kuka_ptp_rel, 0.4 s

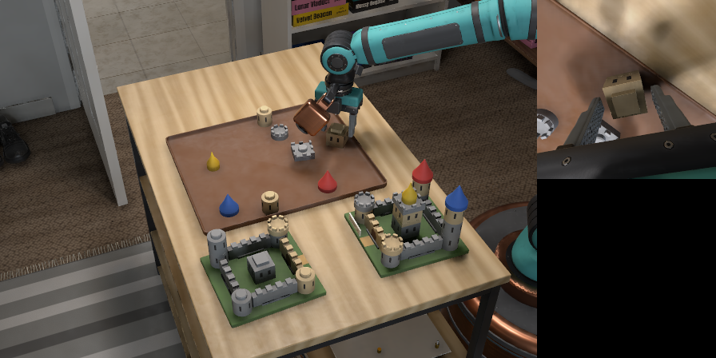R joints 29 0 109 0 70 -81, 571 -281 48, 0 0 -100, -78 62 0, 62. Camera 1100 1084 1165, -18 -73 -66, -96 27 -4

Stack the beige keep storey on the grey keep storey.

PTP_REL {A1 0.02, A2 0.17, A3 0.45, A4 0.00, A5 -0.63, A6 -0.02}
